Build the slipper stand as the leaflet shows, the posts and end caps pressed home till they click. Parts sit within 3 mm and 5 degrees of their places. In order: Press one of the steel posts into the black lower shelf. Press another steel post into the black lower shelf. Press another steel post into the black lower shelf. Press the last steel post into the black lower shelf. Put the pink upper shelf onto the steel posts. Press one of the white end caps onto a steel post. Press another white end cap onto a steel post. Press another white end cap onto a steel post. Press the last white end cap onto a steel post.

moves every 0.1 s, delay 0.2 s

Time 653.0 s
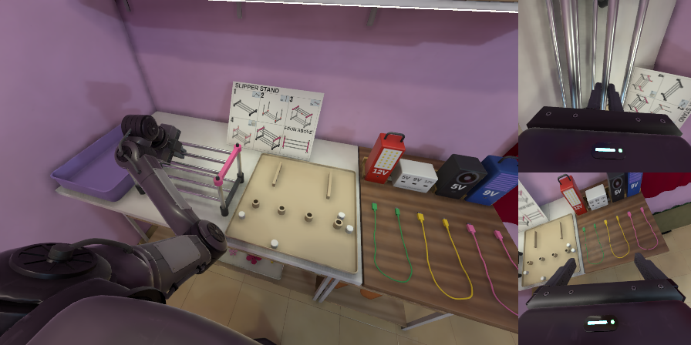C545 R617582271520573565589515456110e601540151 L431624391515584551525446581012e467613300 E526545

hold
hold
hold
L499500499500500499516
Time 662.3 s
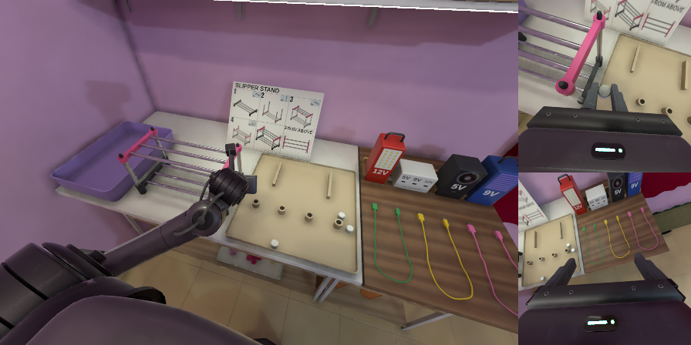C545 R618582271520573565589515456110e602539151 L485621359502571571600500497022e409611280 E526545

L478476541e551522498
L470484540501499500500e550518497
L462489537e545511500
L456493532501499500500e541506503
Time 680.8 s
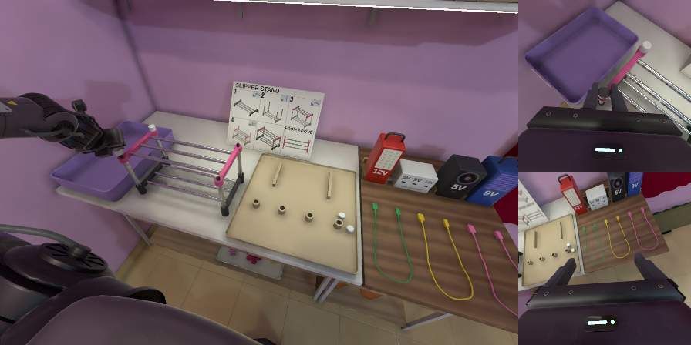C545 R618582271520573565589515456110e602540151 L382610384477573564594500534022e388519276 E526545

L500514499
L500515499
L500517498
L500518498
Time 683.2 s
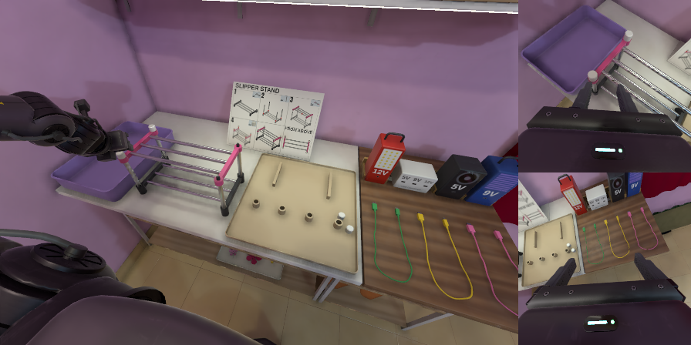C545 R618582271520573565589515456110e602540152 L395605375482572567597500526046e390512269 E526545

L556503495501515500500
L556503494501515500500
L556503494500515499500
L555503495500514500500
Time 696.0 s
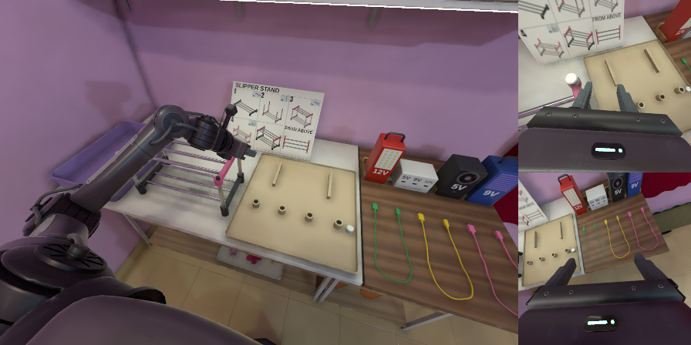C545 R618582271520573565589515456110e602540151 L491613383546570555576501436046e405591301 E526545

L540518478500517500500
L540519478499517500500
L539519479499517500500e524514507
L539519478500517500500e526513506
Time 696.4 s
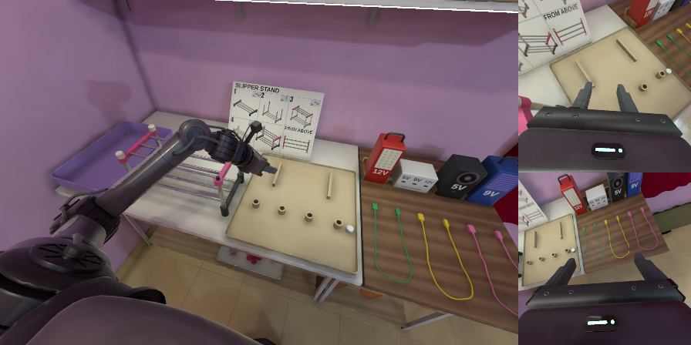C545 R617582271520573565589515456110e602540151 L511623372559571539554501416046e412596304 E526545

L539519477500517500500e526510507
L539518478500517500500e527508508
L538518478500517500500e529507508
L538518478500517500500e531505508
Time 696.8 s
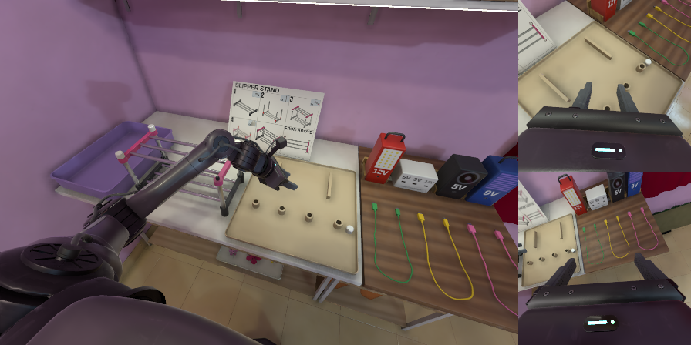C545 R617582270520573565589515456110e602539151 L529632363567571521530500405046e422601306 E526545

L537519478500516501500e533503508
L537519478500516501500
L537518478500517500500
L537518478500517500500
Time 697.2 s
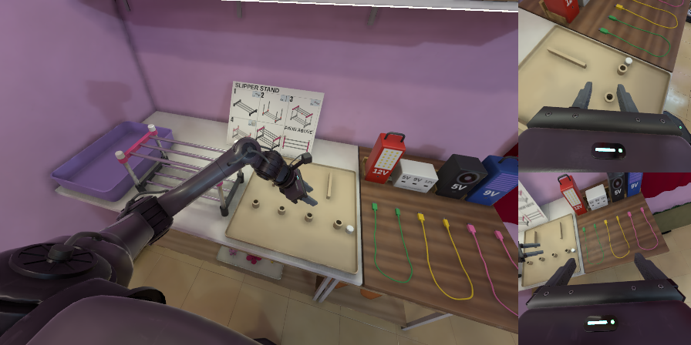C545 R617582270520573565589515456110e601540151 L547641353570572503504500400046e436603310 E526545

L535518479500516500500
L532516481500514500500
L524512485500511500500
L515508489500508500500
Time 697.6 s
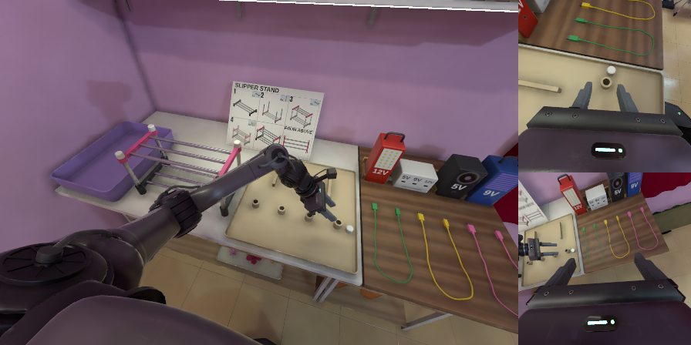C545 R617583270520573565589515456110e601539151 L563650344568572485479500402046e452602313 E526545

L506503494500504500500
L501500498
hold
hold
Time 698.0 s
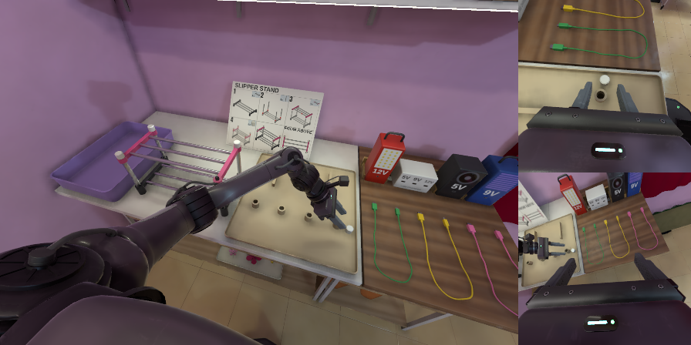C545 R617583270520573565589515456110e601539151 L569653340566572478469500405046e462599314 E526545

hold
hold
hold
L498499500
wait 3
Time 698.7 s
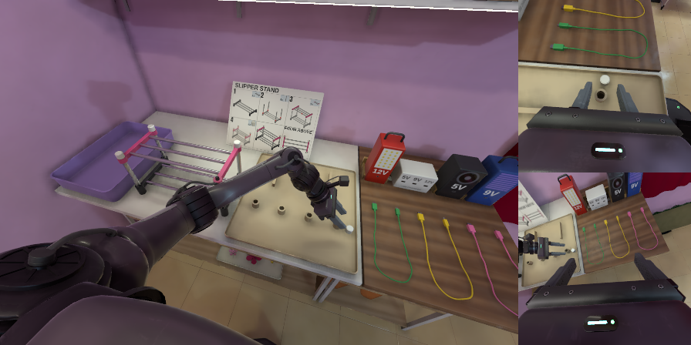C545 R617582270520573565589515456110e601540151 L570653340566572479469500405046e462599314 E526545

L504505498500500500492
L509510496
L514514494
L515517493501501500500
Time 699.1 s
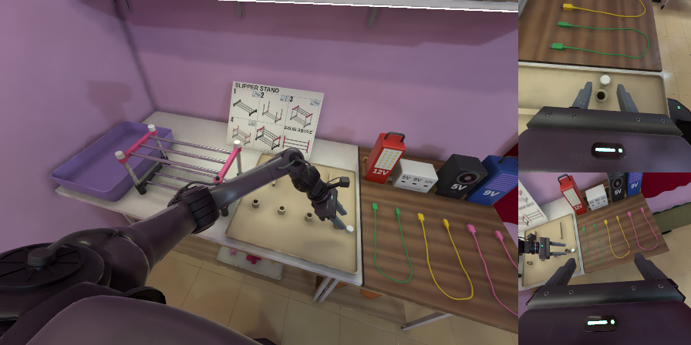C545 R617582270520573565589515456110e601540151 L571655340566572478469500405046e463599314 E526545

L514515494
L510511496
L504505498
L500501498
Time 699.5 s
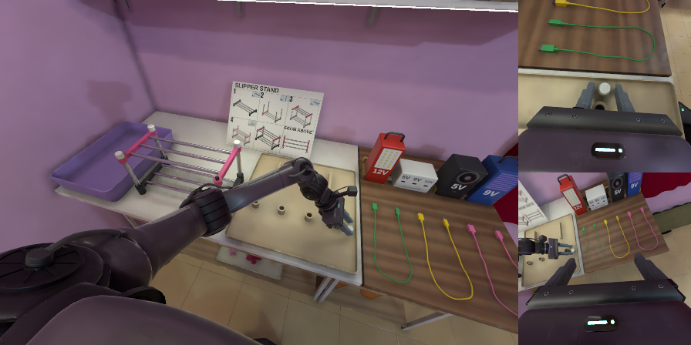C545 R617583270520573565589515456110e601539151 L578662338566572478468500405038e470599313 E526545

hold
hold
L499499500500500500462
hold
hold
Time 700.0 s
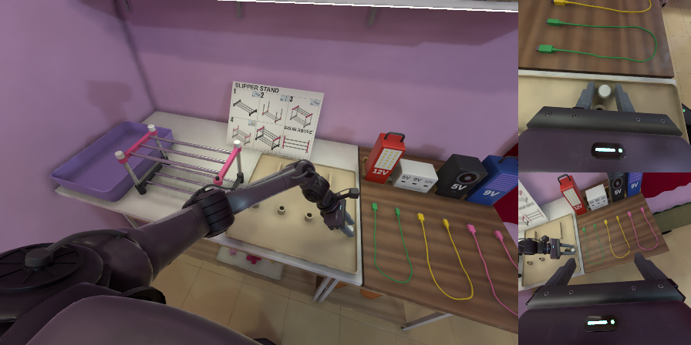C545 R617582270520573565589515456110e601540151 L579663337566572478468500405038e472599312 E526545

hold
L498499499
hold
hold
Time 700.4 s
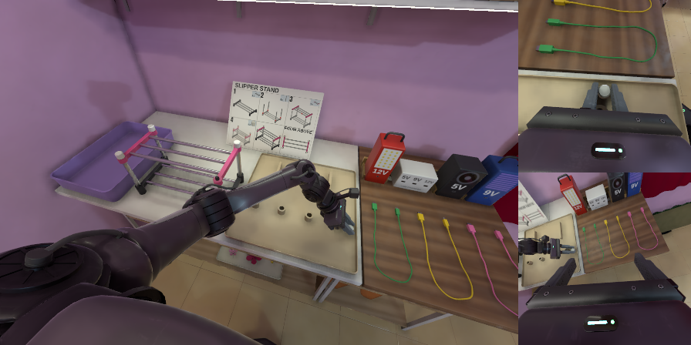C545 R617582270520573565589515456110e601540151 L579663337565572478468500405023e472598312 E526545

hold
L499488499
L497475499e495500502
L488465499500499500500
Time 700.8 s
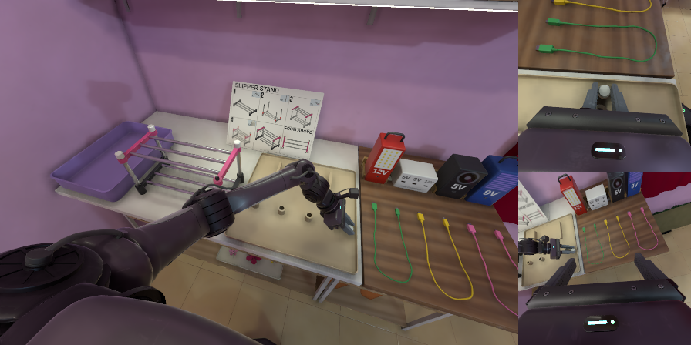C545 R617582270520573565589515456110e601540151 L578662337565572478468500405023e472598312 E526545

L477462499499497500500
L463467499500493500500
L453475499500491500500
L449479499499490499500
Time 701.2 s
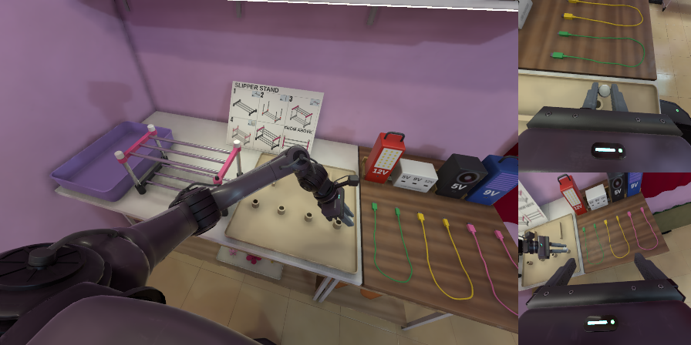C545 R617582270520573565589515456110e601540151 L572647337566572481472500404023e463599314 E526545

L448481499499490499500e451507489
L448482499500490500500e453504487
L448482500500490500500e453498487
L447481501499490500500e453493487
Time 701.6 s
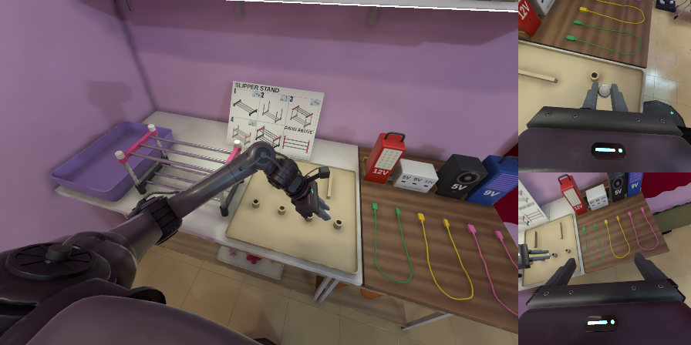C545 R617582270520573565589515456110e601540151 L550638337569572492488501401023e441604310 E526545

L447481503499490500500e454489486
L448481505499490500500e455485485
L449480507500489500500e456481483
L449479510500489500500e457476482
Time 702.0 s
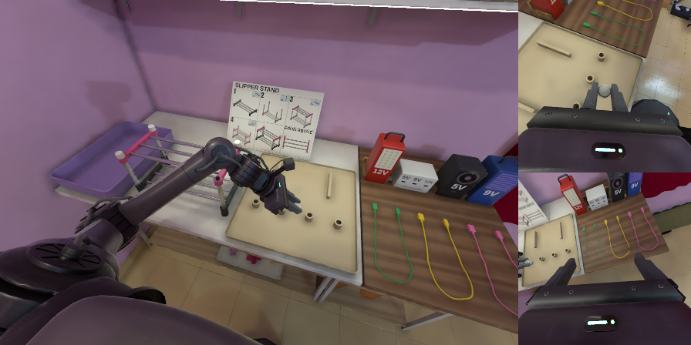C545 R617582270520573565589515456110e601540151 L529631338569572502502500400023e419601304 E526545

L449478513499489500500e459473481
L450479515499489500500e464472480
L451478516500488500500e469475478
L452478517500488500500e478485478
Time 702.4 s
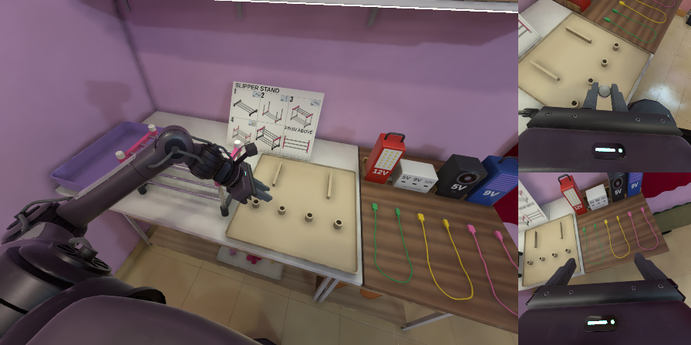C545 R618582271520573565589515456110e602540151 L504620344567572514521500402023e400591296 E526545

L453478518500488500500e486495479
L453479519500488500500e488493481
L456481518500489500500e488488484
L466491514500492500500e491490488
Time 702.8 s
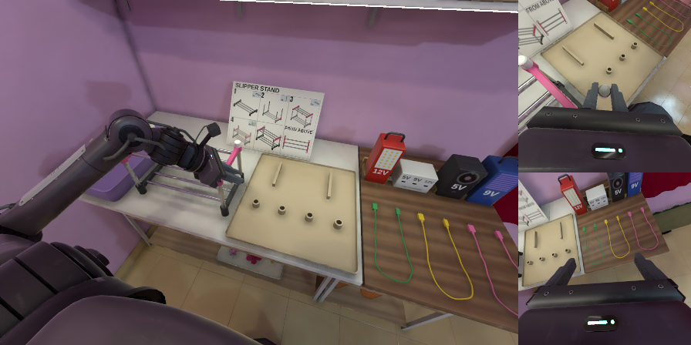C545 R618582271520573565589515456110e602540151 L486611351564572525536500407023e390584286 E526545

L478501509500494501500e493494490
L489511504e497500492
L496515501e499504493
L499510500
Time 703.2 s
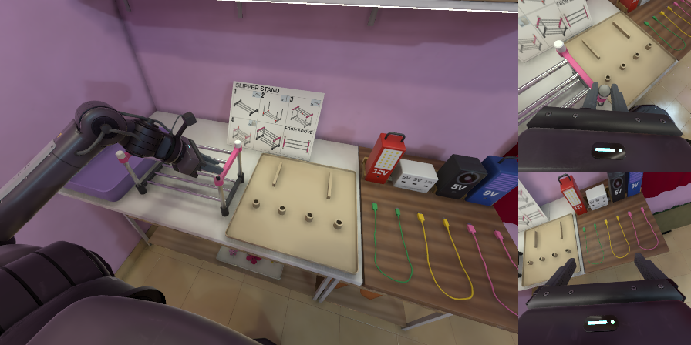C545 R618582271520573565589515456110e602540151 L470608357560573533549500413023e385580280 E526545

L499503499
hold
hold
hold
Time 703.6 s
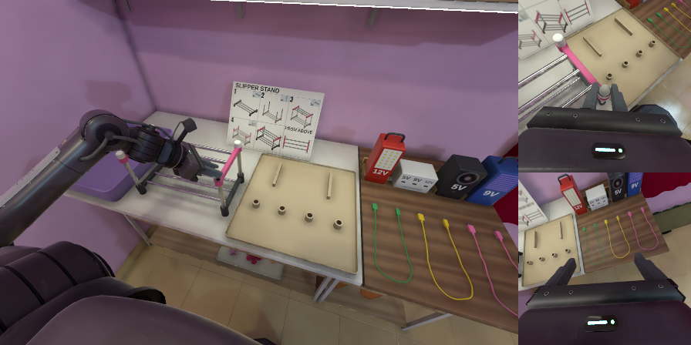C545 R618583271520573565589515456110e602540151 L470612357560573534549500413023e385582278 E526545

hold
L501500499
hold
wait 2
L500500498
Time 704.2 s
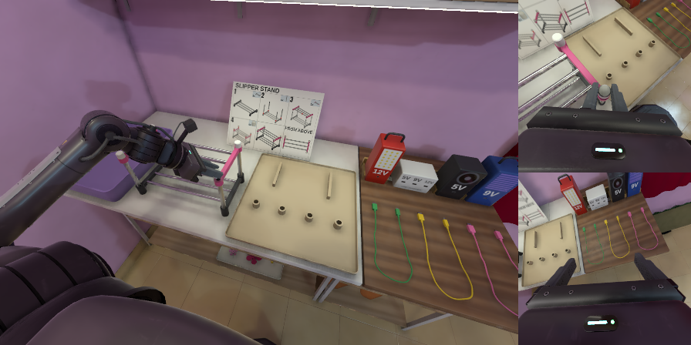C545 R618583271520573565589515456110e602540151 L470612357560573533549500413023e385582278 E526545

L500501498
L500503499
L500505499
L500509499
L500513499
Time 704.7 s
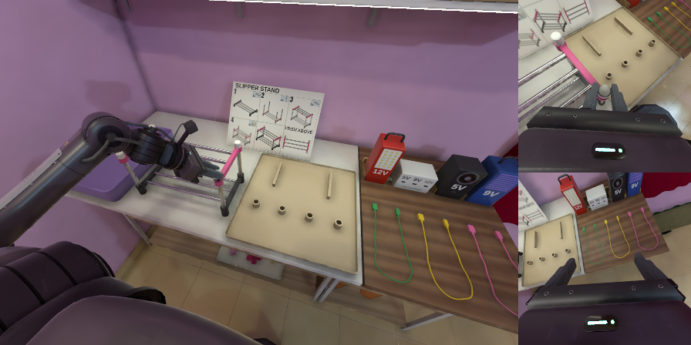C545 R618583271520573565589515456110e602540151 L470613357560573533549500413023e385582278 E526545

L499514499
L499517499
L499517499
hold
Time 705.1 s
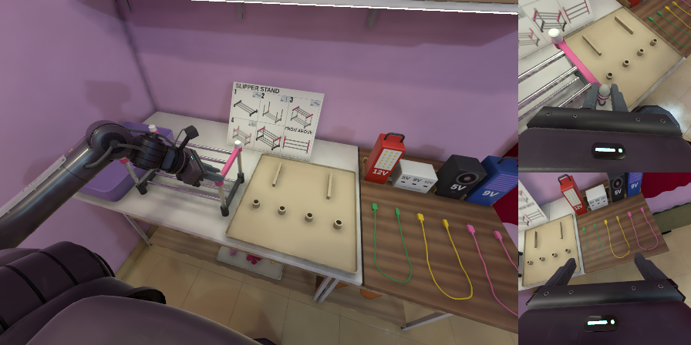C545 R618583271520573565589515456110e602540152 L470616358561571535549501413023e385584277 E526545

L499516499
hold
L499514498
L499507498
L499500499497500502523
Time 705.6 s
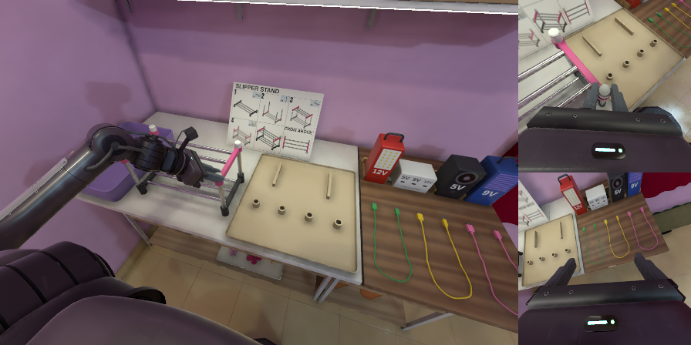C545 R618583271520573565589515456110e602540153 L470617358561571535549501413023e386584277 E526545

L499498499498500502500
hold
hold
hold
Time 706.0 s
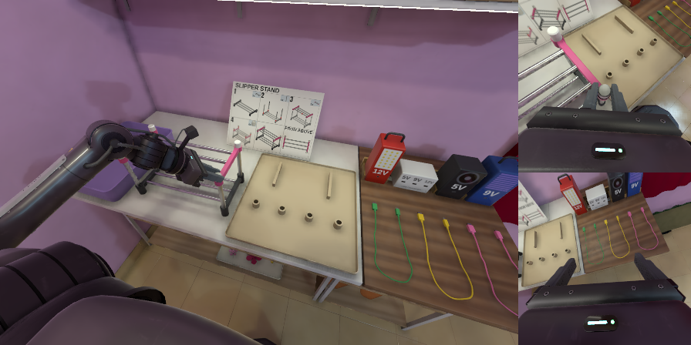C545 R618583271520573565589515456110e602540151 L470617357560572534549500413023e386583276 E526545

hold
hold
hold
hold
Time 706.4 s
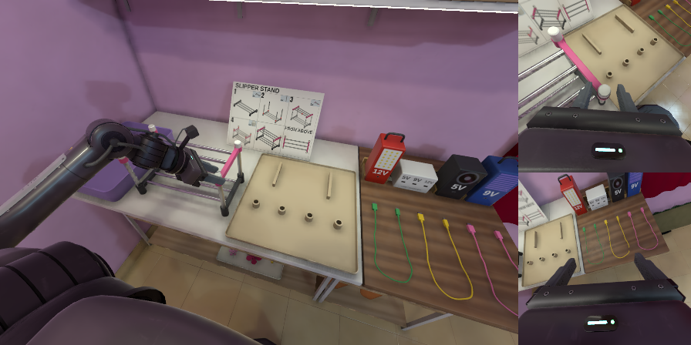C545 R618582271520573565589515456110e602540151 L470616357560573534549500413046e385583277 E526545

hold
L495493496
L490487493
L485480490e495496491
L482472489e492488491
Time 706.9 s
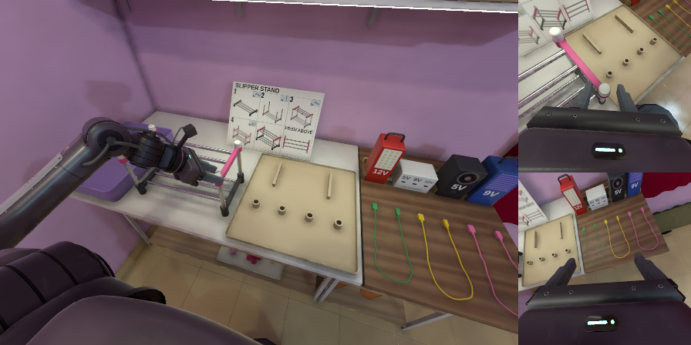C545 R618583271520573565589515456110e602540151 L469615356560573534549500413046e385583276 E526545

L485467491e492482496
L492466495e493479503
L498473497e494479505
L500481499e496483505
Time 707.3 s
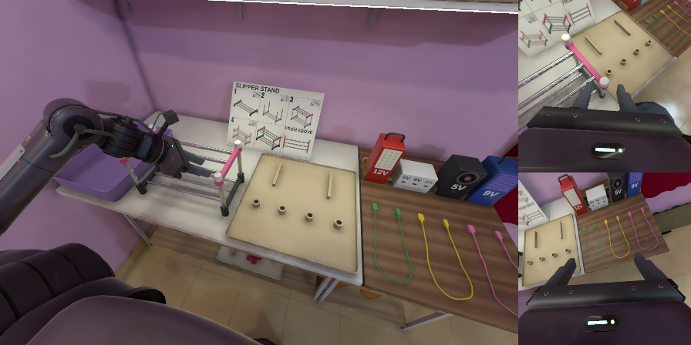C545 R618582271520573565589515456110e602540151 L462602353560573534549500413046e383580273 E526545

L500490499e498491502
hold
L500499499
hold
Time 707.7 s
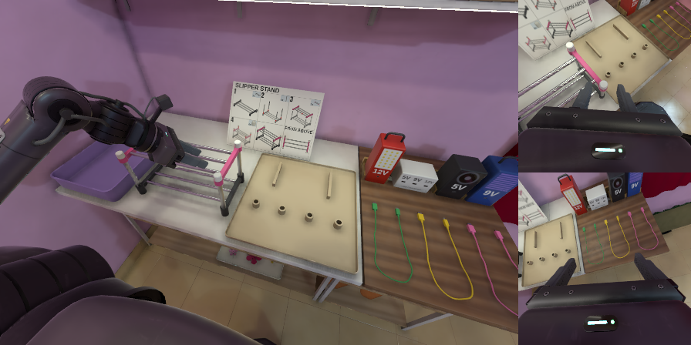C545 R618582271520573565589515456110e602540151 L462595352560573534549500413046e381573274 E526545

hold
hold
hold
hold
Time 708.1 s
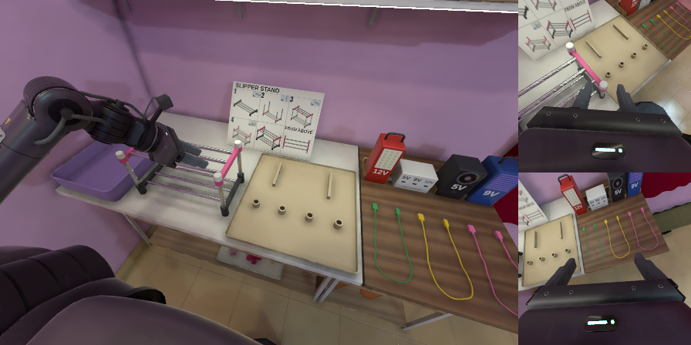C545 R618582271520573565589515456110e602540151 L462595353560573534549500413046e381573274 E526545

hold
hold
hold
hold
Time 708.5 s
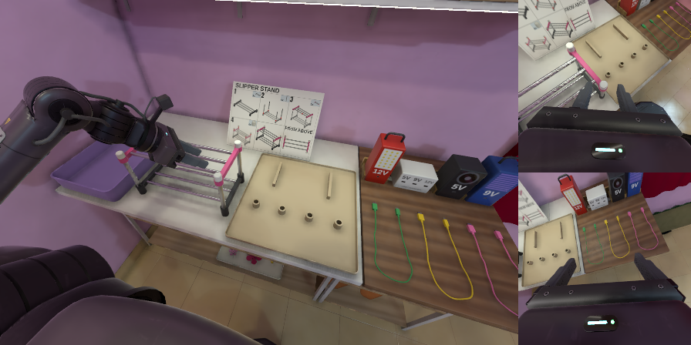C545 R618582271520573565589515456110e602540151 L462595353560573534549500413046e381573274 E526545

done
